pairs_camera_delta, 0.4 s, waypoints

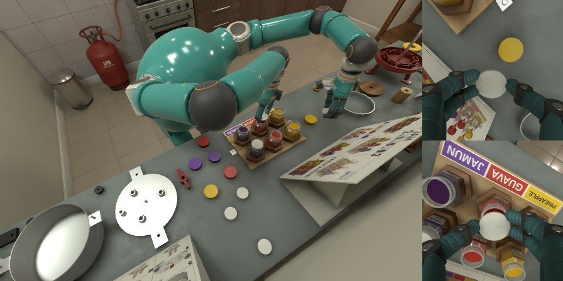R 195 -96 733, 5 57 82, 51 -72 47, 32, tips 0 -24 145, 12 23 146, -12 27 146. L 449 -116 731, 9 59 80, 20 -80 57, 32, tips 0 25 145, 12 -24 146, -12 -25 146. Base. Camera 1464, -6 -57 -82

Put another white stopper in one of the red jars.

R: position x=+1 y=+6 z=+8 grip=-15 thumb thumb_x=+0 thumb_y=+16 thumb_z=-6 index index_x=+0 index_y=-13 index_z=-4 middle middle_x=+0 middle_y=-15 middle_z=-4 | L: position x=+0 y=+0 z=+0 grip=-15 thumb thumb_x=+0 thumb_y=-17 thumb_z=-6 index index_x=+0 index_y=+13 index_z=-4 middle middle_x=+0 middle_y=+13 middle_z=-4 | base forward=+0 left=+0 turn_left=+0.0
